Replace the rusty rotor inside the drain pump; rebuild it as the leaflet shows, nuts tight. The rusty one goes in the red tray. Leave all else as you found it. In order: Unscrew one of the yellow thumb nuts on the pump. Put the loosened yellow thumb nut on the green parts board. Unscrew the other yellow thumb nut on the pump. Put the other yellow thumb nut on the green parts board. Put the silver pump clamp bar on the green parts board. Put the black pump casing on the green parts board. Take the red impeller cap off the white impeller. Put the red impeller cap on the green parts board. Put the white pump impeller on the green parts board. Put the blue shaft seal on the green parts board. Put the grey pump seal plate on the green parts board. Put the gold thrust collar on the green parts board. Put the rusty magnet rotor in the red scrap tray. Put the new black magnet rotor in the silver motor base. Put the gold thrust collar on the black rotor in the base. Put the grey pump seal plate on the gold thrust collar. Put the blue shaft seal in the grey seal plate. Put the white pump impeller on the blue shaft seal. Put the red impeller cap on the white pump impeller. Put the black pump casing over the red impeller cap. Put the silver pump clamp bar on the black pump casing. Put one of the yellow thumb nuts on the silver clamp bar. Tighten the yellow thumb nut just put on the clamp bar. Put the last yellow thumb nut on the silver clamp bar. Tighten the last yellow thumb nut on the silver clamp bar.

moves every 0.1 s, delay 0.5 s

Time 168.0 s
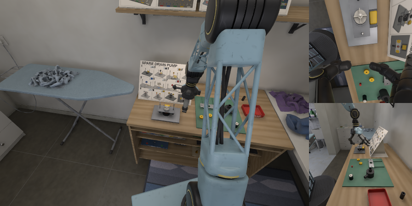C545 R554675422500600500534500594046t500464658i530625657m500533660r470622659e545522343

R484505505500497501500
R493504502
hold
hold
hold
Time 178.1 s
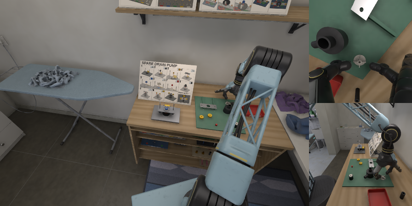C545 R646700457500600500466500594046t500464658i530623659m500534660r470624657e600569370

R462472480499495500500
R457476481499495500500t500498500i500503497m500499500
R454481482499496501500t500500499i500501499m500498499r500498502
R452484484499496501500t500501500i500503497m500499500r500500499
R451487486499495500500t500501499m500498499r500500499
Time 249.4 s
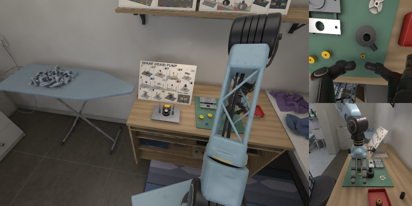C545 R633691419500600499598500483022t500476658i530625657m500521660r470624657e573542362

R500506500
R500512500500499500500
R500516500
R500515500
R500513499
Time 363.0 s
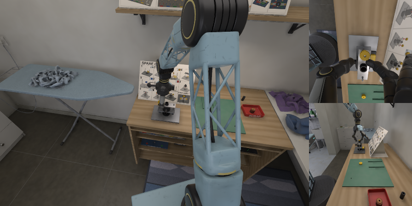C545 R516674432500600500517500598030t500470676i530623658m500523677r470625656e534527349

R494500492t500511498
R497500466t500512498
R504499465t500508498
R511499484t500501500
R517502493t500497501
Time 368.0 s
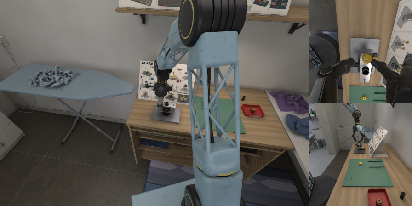C545 R514674427500600501517499598047t500470676i530623658m500541680r470625656e533524345

R482500509t500504499m500508502
R484500516t500506499
R489500517t500509498
R493500493t500511498
R497500466t500512497
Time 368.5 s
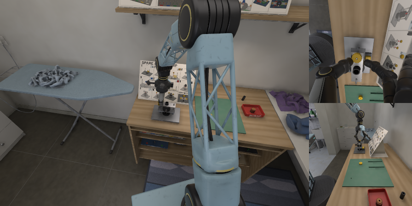C545 R514674435500600499517501598030t500466677i530623658m500520676r470625656e533529352

R504498466t500508498
R511499484t500501500
R517502494t500497501e512496497
R521501490m500494499
R520501484m500490499
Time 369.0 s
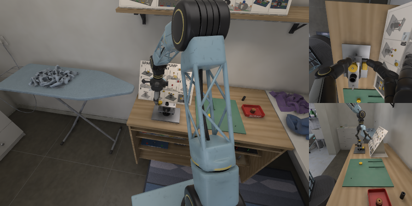C545 R507675437500600499518501598037t500467676i530623658m500527678r470625656e529530352

R514501485m500483497
R509500510m500479496
R506501534m500478495
R497502533m500485496
R488501515m500501500
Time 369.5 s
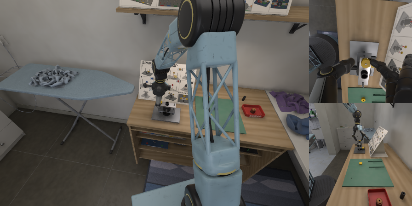C545 R512674428500600501516499599046t500471675i530623658m500540680r470625656e533525347

R482498505m500507502
R480500509
R483500517t500506499m500505502
R488499517t500509499
R493500492t500511498
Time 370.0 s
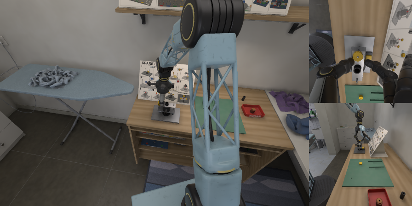C545 R516675434500600499517501598028t500469676i530623658m500520676r470625656e534528351

R497500466t500512497
R504498466t500507498
R511499484t500500499
R517502493t500497501
R520501490m500493498
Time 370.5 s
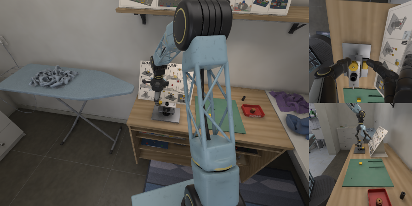C545 R508675440500600499517501598041t500463677i530623658m500527678r470625656e530531355

R518500484m500488497
R512501485m500483496
R508500510m500480495
R506500534m500478495
R497501533m500485496
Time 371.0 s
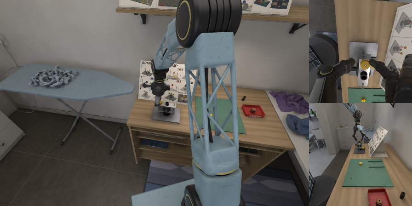C545 R510675429500600501517499599042t500472675i530623658m500537680r470625656e532526347

R488501515m500500501
R482499505m500507503
R480500509t500503499m500508503
R483500516t500506498m500505501
R488500518t500509498
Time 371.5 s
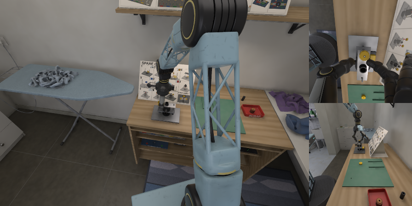C545 R516674432500600500517500598030t500470676i530623658m500524676r470625656e534527349

R493500500t500511498
R498500479t500513497m500501500
R508498477t500510498
R515499488t500502499
R513501498t500498501
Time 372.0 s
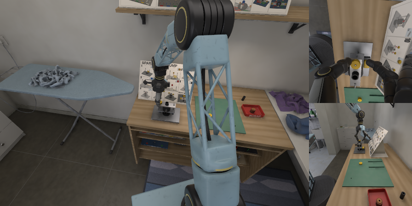C545 R509675438500600499517501599041t500462677i530623658m500527678r470625656e531531354

Rt500496501
hold
hold
Rt500501500m500499500
Rt500504500m500495500
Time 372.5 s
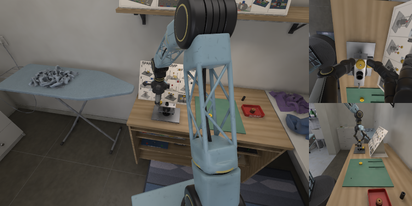C545 R510675433500600500517500598031t500474675i530623658m500528678r470625656e531528350

R500499500m500492500
Rt500504500m500495500
Rt500504500m500501500
R501500500t500505499i500501499m500491497r500498502
Rt500515494i500498502m500474489r500493506
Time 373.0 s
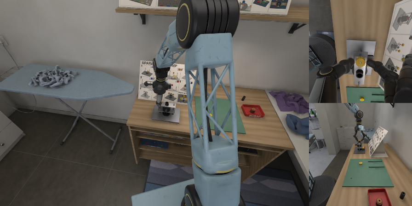C545 R511675433500600500517500598033t500471675i530623658m500528678r470625656e532528350

Rt500525489i500494505m500460480r500493506
Rt500527488i500491507m500459478r500492506
Rt500528488i500491507m500459478r500492506
Ri500494504r500492506
Ri500497502m500459478r500492505
R500499500500501500500r500492505
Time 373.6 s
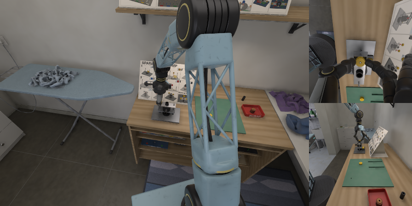C545 R512675433500600500517500598023t500475675i530622660m500522677r470621660e532528350

R500499500500505500500r500492505
R500499500500509500500r500492505
R500499500500511500500i500502498r500492505
R500499500500512500500
R500499500500513500500
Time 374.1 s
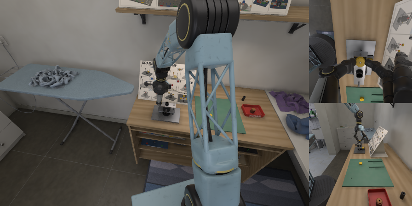C545 R512675433500600500517500598022t500476675i530606672m500521677r470609669e532528350

R500499500500513500500
R500499500500512500500
R500499500500511500500
R500499500500508500500
hold
